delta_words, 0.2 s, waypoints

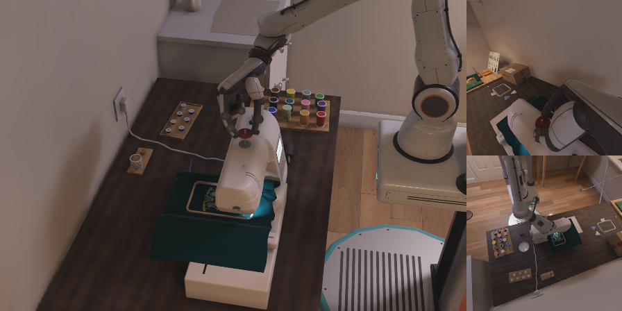R 27 1023 1292, 17 77 -62, -97 3 -23, 18, tips 21 39 177, 21 94 178, 10 63 94, -14 59 84, -30 58 76. Base. Camera 2060, 0 65 76, 100 0 0

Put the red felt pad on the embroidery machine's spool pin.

R down 26 near 1 close 15t500503499i501496499m500500500r500500500l501500500 B500500500
